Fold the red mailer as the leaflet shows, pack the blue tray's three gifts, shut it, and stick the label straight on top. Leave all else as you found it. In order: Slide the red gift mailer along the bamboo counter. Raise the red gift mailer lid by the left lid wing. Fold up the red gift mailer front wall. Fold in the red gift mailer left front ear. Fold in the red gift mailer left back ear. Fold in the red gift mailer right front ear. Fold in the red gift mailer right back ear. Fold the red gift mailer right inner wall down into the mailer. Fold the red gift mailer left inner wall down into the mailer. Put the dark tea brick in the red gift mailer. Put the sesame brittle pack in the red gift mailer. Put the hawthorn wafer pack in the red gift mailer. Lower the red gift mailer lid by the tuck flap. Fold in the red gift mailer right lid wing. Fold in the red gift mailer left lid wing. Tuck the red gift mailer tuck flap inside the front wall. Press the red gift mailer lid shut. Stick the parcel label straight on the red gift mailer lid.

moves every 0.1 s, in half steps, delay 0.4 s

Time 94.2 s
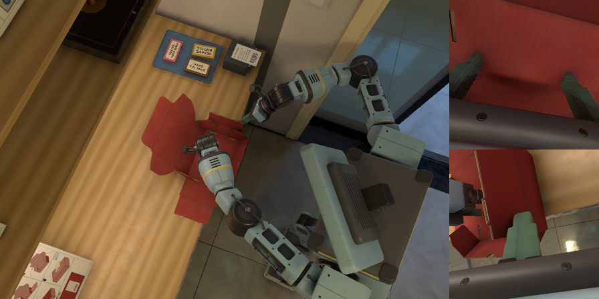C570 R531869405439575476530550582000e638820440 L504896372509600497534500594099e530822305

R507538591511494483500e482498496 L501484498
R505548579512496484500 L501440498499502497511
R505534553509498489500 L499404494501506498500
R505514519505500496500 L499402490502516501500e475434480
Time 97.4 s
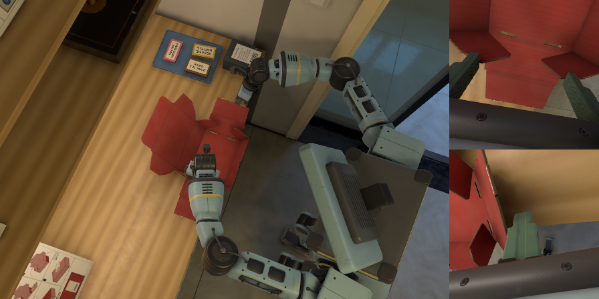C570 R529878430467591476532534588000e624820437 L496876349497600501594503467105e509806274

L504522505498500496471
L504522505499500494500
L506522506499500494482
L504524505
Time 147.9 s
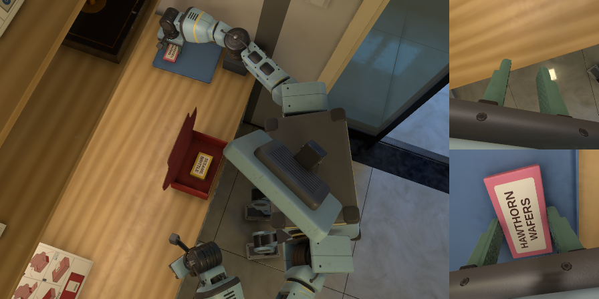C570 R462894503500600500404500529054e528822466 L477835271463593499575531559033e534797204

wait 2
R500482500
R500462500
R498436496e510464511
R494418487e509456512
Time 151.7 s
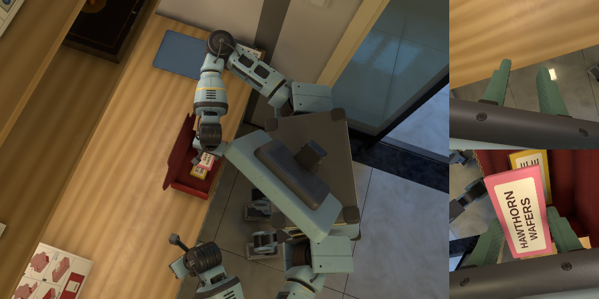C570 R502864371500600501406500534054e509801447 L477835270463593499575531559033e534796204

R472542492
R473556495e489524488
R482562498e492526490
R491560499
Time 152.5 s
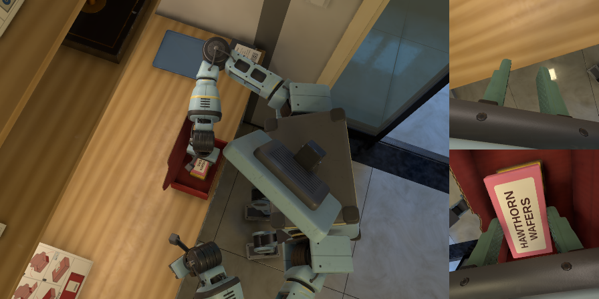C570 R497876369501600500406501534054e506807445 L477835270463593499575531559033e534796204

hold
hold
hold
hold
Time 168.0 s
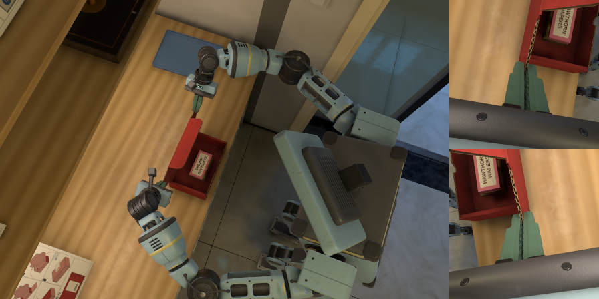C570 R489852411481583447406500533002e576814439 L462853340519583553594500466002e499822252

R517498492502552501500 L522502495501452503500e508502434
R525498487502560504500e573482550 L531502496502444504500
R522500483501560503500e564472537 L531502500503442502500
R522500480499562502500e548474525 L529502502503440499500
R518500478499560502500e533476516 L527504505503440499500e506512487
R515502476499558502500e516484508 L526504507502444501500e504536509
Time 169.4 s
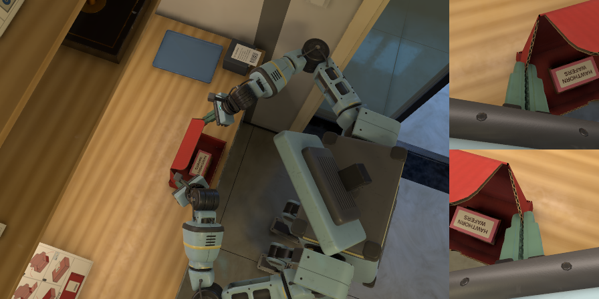C570 R498852401439579497490496599002e593812449 L476854342456579542572503569002e502832245

R511514483503526521500 L520518505512474519500
R517518487507508523500 L520520498510490522500
R522520490509502524500 L520524494510498525500
R521522492509500527500 L521526492509500527500
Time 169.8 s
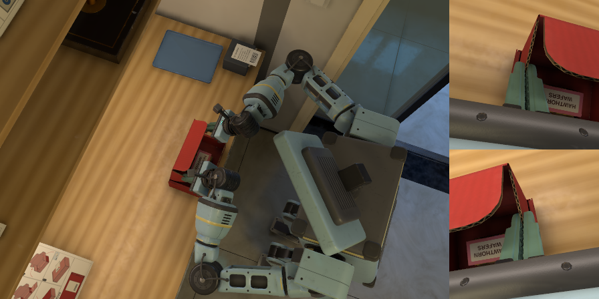C570 R498853394439574527541501591002e579818441 L481855346436574520529499596002e501834263

R519524493511498528500 L520528491508502529500
R518526494512496526500e511528502 L517528492508504529500
R518526494514496527500e510526499 L515530491508504529500
R517526496515494526500e511528497 L514530492506504528500
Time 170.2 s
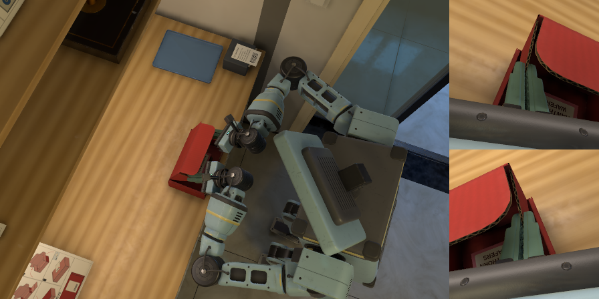C570 R502857391429560538551506586002e577824438 L485858347422560518517493598002e503839265

R514524497512494522500e510526499 L511528493504504524500
R510520499511494516500 L509522494502506520500
R506508499 L505514496
R501502498502498501500
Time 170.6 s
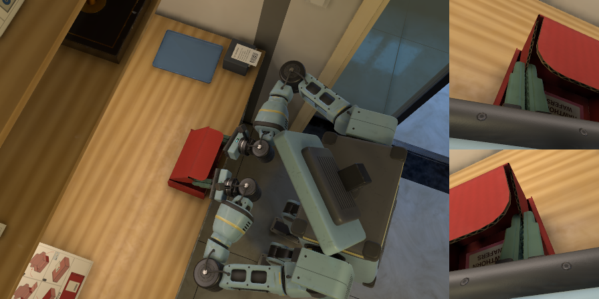C570 R506863390417539541548509587002e580831438 L489864345411538524522491597002e505845262

hold
hold
R498500499500500500516
hold
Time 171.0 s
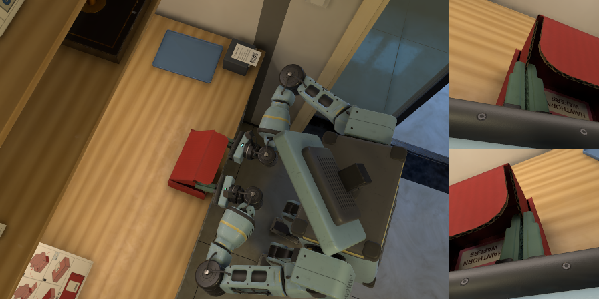C570 R508866390412524540543508590002e582835438 L491867344407524528527491596002e506847260

hold
hold
hold
R503500499498500499500
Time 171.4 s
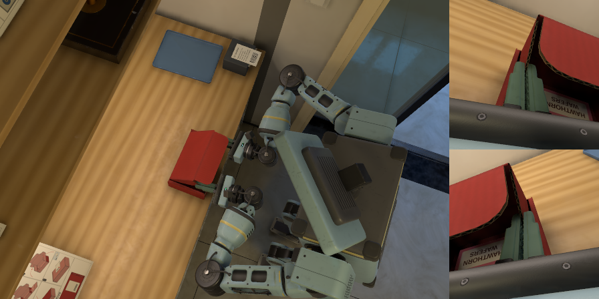C570 R508867389412524541543508590005e582835438 L491867344407524528527491596002e506848260

R509498496498500496500
R523494489498502492500
R538490493494504487500
R548490518490508478500e521482520
R553488547488510469500e540466539
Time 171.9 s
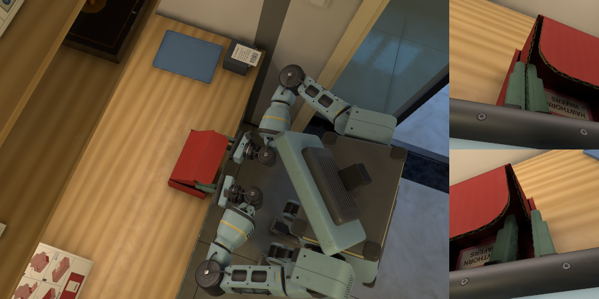C570 R508866389412525540543508590018e582835438 L491868344407523528527491596002e506848260

R545478561484508464500e557450552
R529468563483500459540e567444548
R509450557485490453540e566450541
R491440544491476450540e547462527
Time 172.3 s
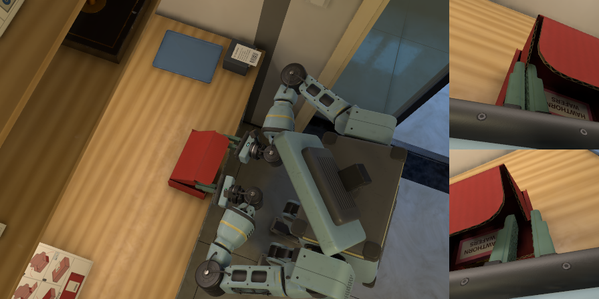C570 R516865390417536542547507588018e584834440 L491868344407524528527491596002e506847260

R474438519510450454533e518456513
R464444497524426458500
R462448486530418460500
R463450480530418462500
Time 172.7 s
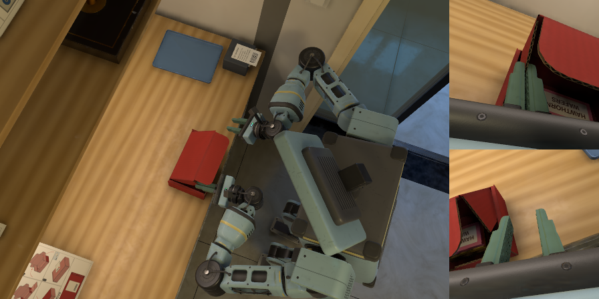C570 R522857403432564536548501588037e597823451 L491868344407524528527491596002e506847260

R464460466529420464500
R464472447528424466500
R467486421527430467500e414458445
R469496403525436471500e409454430
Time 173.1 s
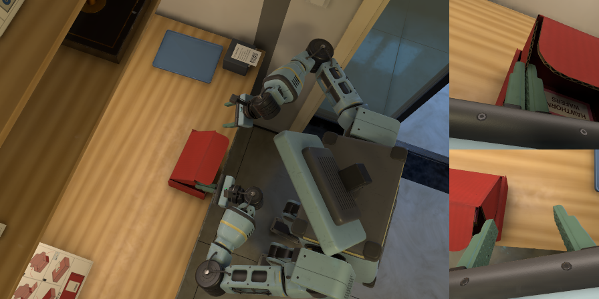C570 R515844404444581517498478598070e597813452 L491868344407524528527491596002e506848260

R468502396522442472500e410464418
R468508396519448477500e413478408
R470518401514462485500e430492416
R469524413508480491500
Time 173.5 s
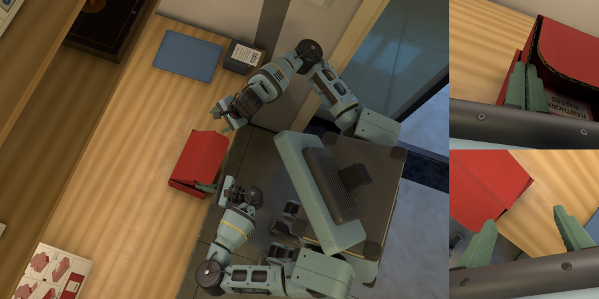C570 R508838392461592507439468573070e582803443 L491868344407524528527491596002e506848260

R472532428503492495500
R475536445
R486536473
R494532494499500502500
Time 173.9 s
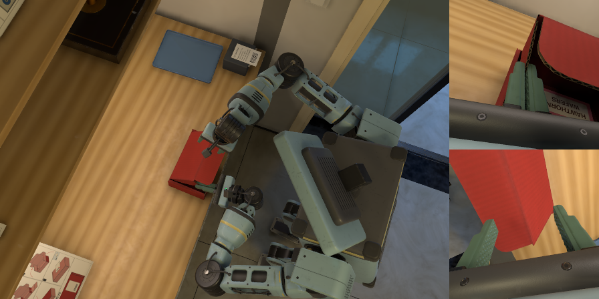C570 R501840369474596509412473539070e564798424 L491868344407524528527492596002e506848260

R498518503
R499506502
hold
hold
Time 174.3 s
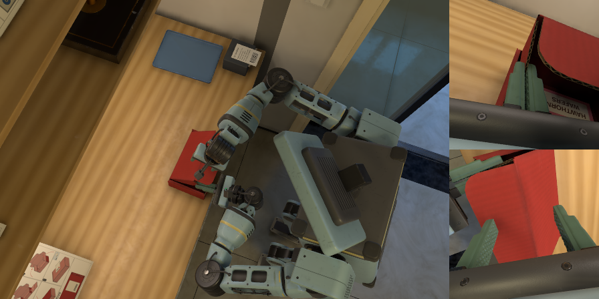C570 R496847357477597510410475536070e556801413 L491868343407524528527492596002e506848260

L498502499498500499516
hold
L497502501
R500500500
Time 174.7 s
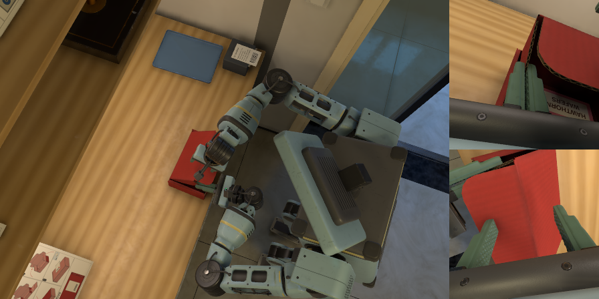C570 R496849357476597509410474536070e556803413 L491868344407524528527492596002e506848260

L499500502
L502498501499500497500
L507496497499500494500
L522492488496502491500
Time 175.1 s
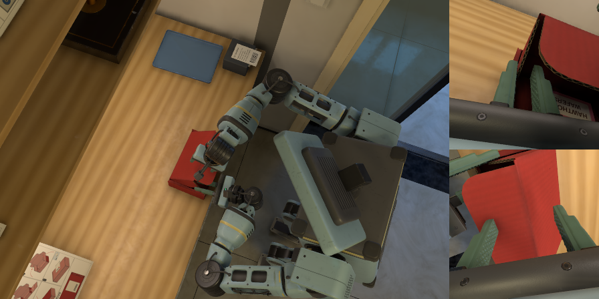C570 R496849357476597509410474536070e556803413 L491868343407524528527492596018e506848260

L530490474493500484500
L520490444490496475500
L501486423488492467500
L479470424484496457500e488460432
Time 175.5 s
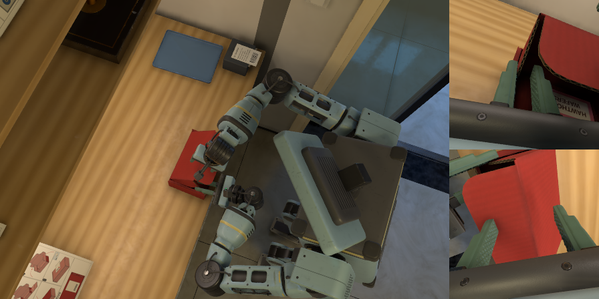C570 R496849357476597509410474536070e556803413 L492867343408527528527492596018e506848260

L462458439481504451482e486440428
L445460464489514446500e494440423
L430470485501520442500e501448426
L422490501512524439500
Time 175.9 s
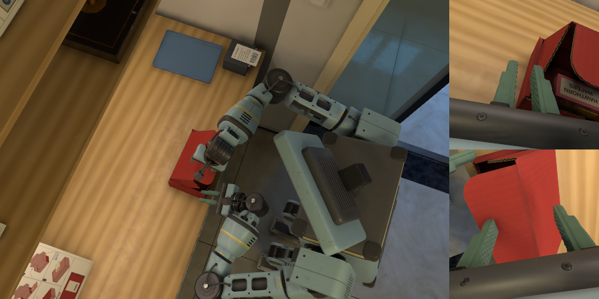C570 R496849357476597509410474536070e556803413 L495864330416549522522495597018e506846252

L414502513522526438500
L421518524526524443500
L435532537524522449500
L445542546521520454500
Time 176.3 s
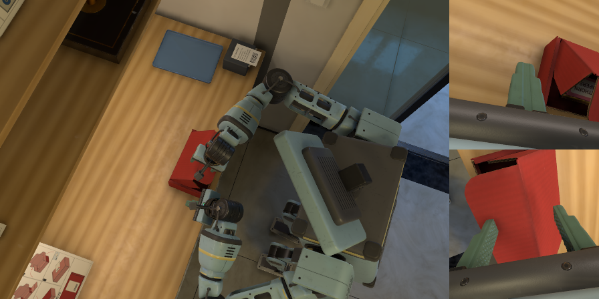C570 R496849357476597509410474536070e556803413 L482857323446579528531488594000e505834236

L455544550517518461500
L464544551514514466500
L471546555512512470500
L486556571511512474500
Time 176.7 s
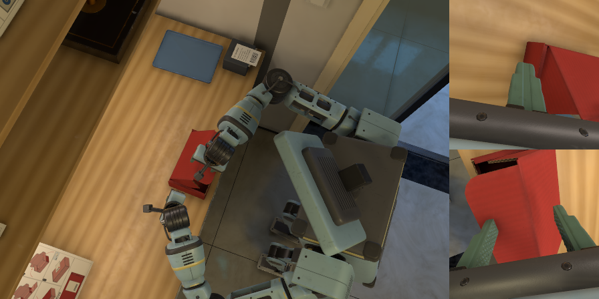C570 R496849357476597509410474536070e556803413 L466862329489586549535457583000e505834234

L503564589507510481500
L522574594504504490500
L533574584
L524550548
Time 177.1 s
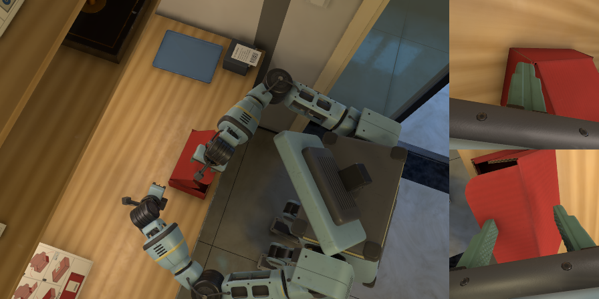C570 R496849357476597509410474536070e556803413 L458871341516580558530440574000e503838252

hold
L500502500
L500502500
hold
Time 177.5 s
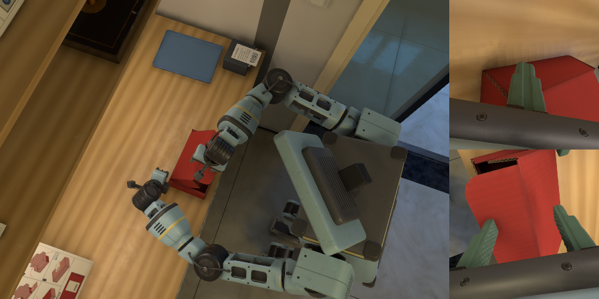C570 R496849357476597509410474536070e556803413 L463886359524576560528435571000e505842272

R500502500
R503512499 L504500500
R504522500 L508500498
R503528499 L509500496
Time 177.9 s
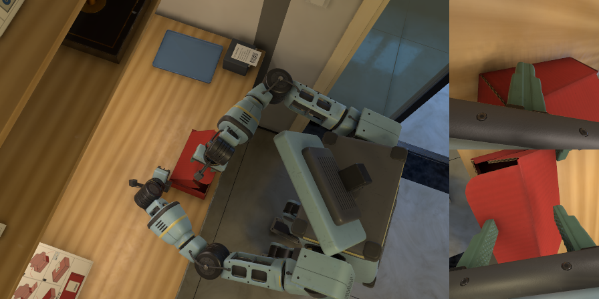C570 R496849357476597509410474536070e556803413 L463887360523577560528436571000e506843274

R503532499 L509500496
R503536499
R500538500
R494536501
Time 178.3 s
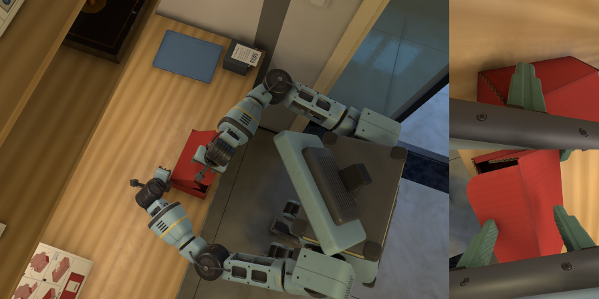C570 R497853357476597509410474536070e556804414 L464887360523577560528436571000e506843273

R492536502e498512499 L502500501
R490536505
R490534505
R493534503
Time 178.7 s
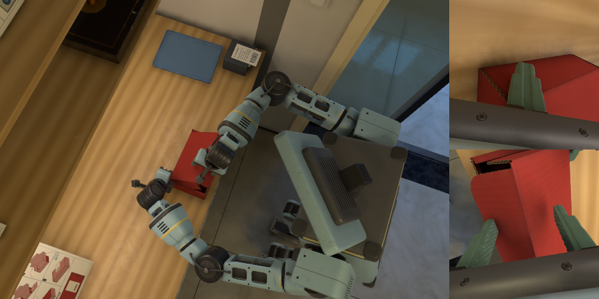C570 R497860357476597509410474536070e556808414 L465887359523577560528436571000e506844271

R500532500
R502522501
R500508500
hold
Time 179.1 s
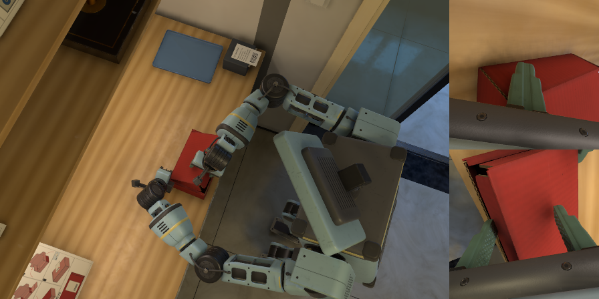C570 R495867357476597509410475536071e556812414 L465887359523577560528436571000e506845271

hold
hold
R500506500497500493500
R504510498494500487500
R506514499493500484500
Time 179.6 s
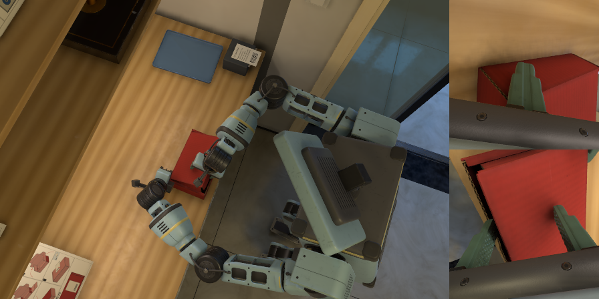C570 R496871357476597509410475536071e556814414 L465887359523577560528436571000e506845271

R507516497493500481500
R515518495491500476500
R521520492489500472500
R517518492493500481500 L500500500500500500500
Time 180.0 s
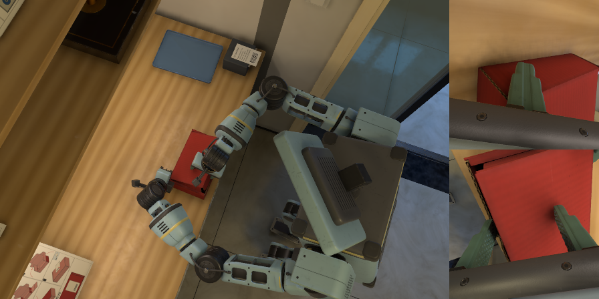C570 R496872357482598507409481536072e556815413 L465887359523577560529436571000e506845271

R509516496
R504516498
R503516499
hold
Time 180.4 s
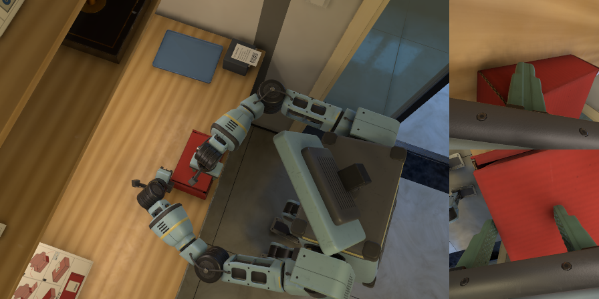C570 R499875356498600501407498537071e555818411 L465887359523577560528436571000e506845271

hold
R506478499e501482503 L482482487497500501500e492478497
R510448504e502466508 L467462470495498504500
R511422521500502500500e510456522 L465438446487496513500
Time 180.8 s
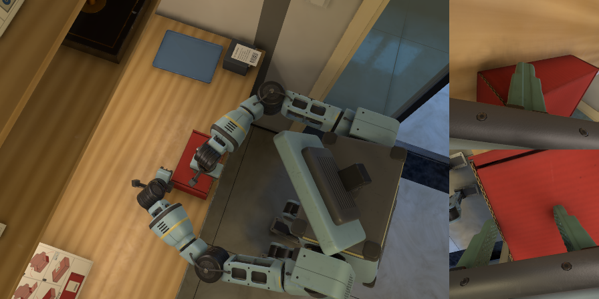C570 R500878356499600500407499537070e555820410 L466887359523577560528436571000e506845271

R508422545502504504460 L479430424480496521500
R491448579508510514460 L493420413476502527500
R475486609511520523460 L509424414474512531500
R466506627514524530474 L524424416471522536500
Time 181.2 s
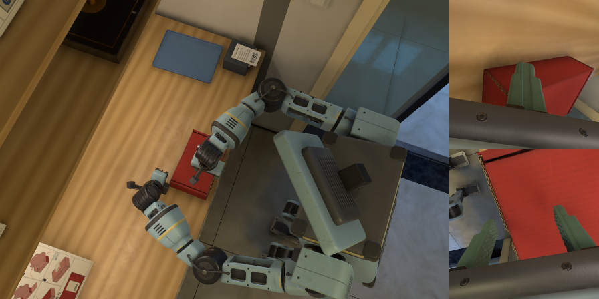C570 R501870357499600500407499537070e555816411 L461881355521579558529439573000e504841270

R466510634517524534500e550496564 L537424414470530540518
R474508637517524534500e554496562 L552428412470542540500
R481502637518522532500 L565434411470552540500
R487498638519520533500 L570438409471558539500e515454422
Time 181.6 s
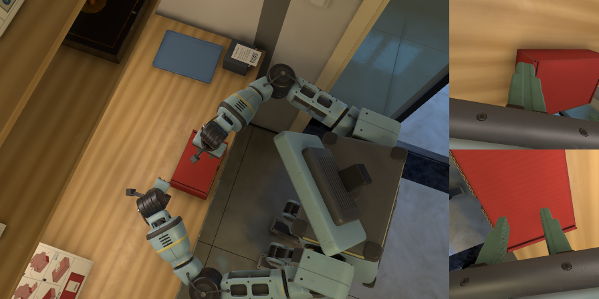C570 R499861373489599506411488545039e561810422 L460866338506590544541458581000e501832254

R496498639519518533500 L573442409471560539500e521456421
R506492638519516533500 L575440410471560539500e526458424
R519492636520514532500 L569444416472556534500
R530486634520512532500 L543466449481536519500
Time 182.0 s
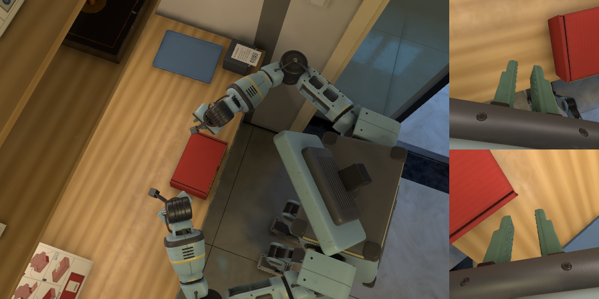C570 R492863407465590524430457557028e573810436 L473848317484596523576497565018e501823237

R539486630520510532500e594508542 L515490483492514505500
R548484624522508530500e596506536
R561480618524506529500e606510530
R576482609524502526500e615514524
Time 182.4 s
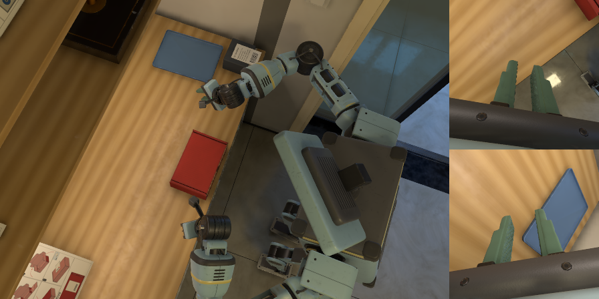C570 R494861437448574542450433556028e589812448 L488835298465593515592530526018e507814220

R585478598524498526500e624508516
R600486581523494524500e631504506
R608486565523490519500
R618494545521488515500
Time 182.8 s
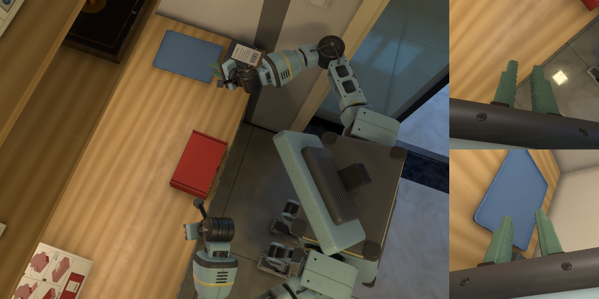C570 R506857465436552556470416545028e611814456 L488835298466593514592531523018e508813219

R623498525520486513500
R626504503519484507500
R624512485515482502500
R623518468512482500500e613478439
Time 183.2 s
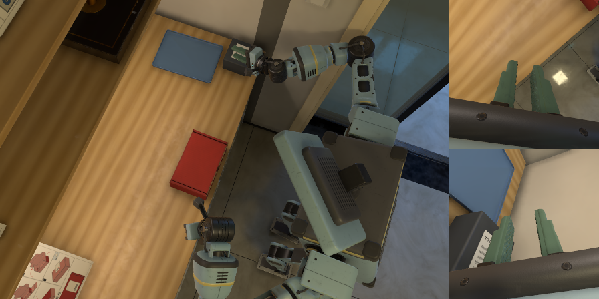C570 R529854482425531559483406528028e640815458 L488835298466593514592530523018e508813219

R612520459511484497500e602486434
R566512473
R520504491503496499500
hold
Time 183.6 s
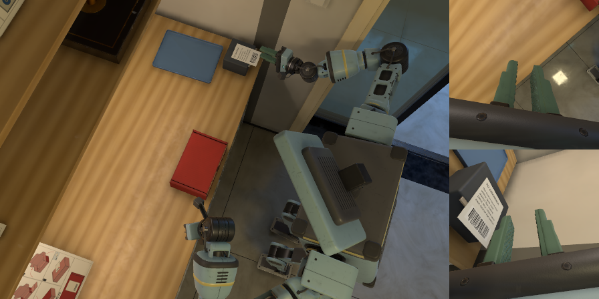C570 R557856481417520552485402514028e669810449 L488835298466593514592530523018e508813219

hold
hold
hold
hold
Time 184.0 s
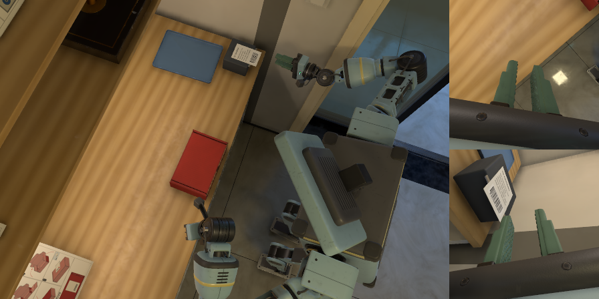C570 R569858476415519548483402509028e683808440 L488835298466593514592530523018e508813219

R501500503 L500500500
hold
hold
R500498500
hold
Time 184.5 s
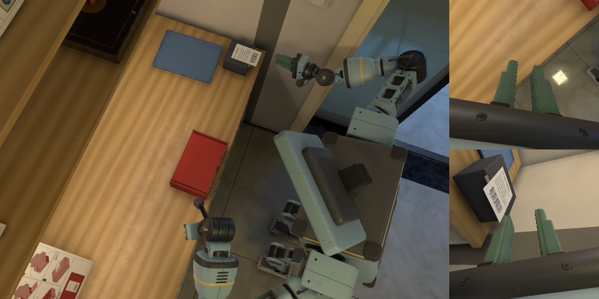C570 R569858476415519548483402509028e683808440 L488835298466593514592530523018e508813219

R492516505
R477544514501500503500
R466560521
R465564523501500503500
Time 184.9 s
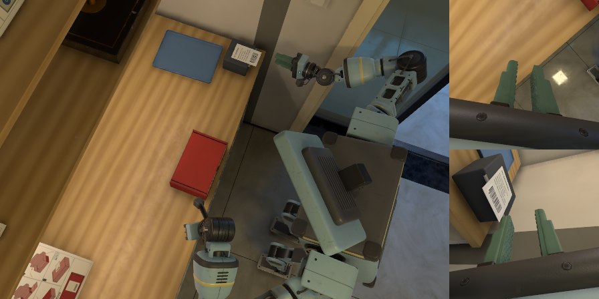C570 R569858477415519548483402509028e683808440 L488835298466593514592530523018e508813219

R470558519
R474548515
R477532514
R476514516
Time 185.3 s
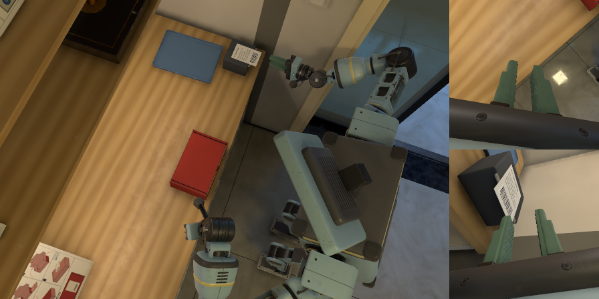C570 R564867480414518548484402509028e675812445 L488835298466593514592530523018e508813219

R473504516
R472500515
R479500511
hold
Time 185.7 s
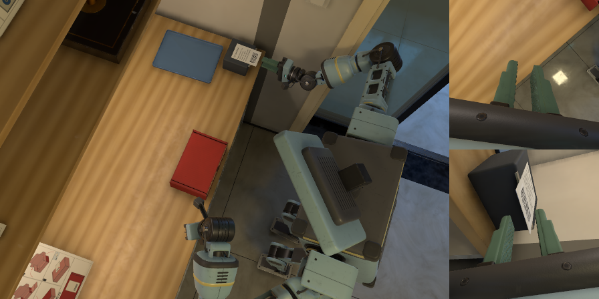C570 R558876484414517548485401508028e663815451 L488835298466593514592531523018e508813219

R499498502
hold
R500500500500500500472
L500500500
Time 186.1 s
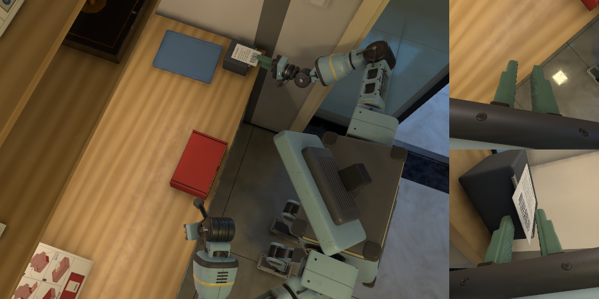C570 R553877486414517548485401508028e658816453 L488835298466593514592530523018e508813219

hold
hold
hold
hold
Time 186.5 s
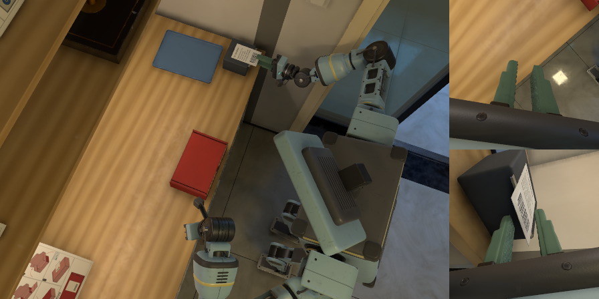C570 R553876486414517548485401508020e658816453 L488835298466593514592530523018e508813219

hold
hold
R503494499
R507482497
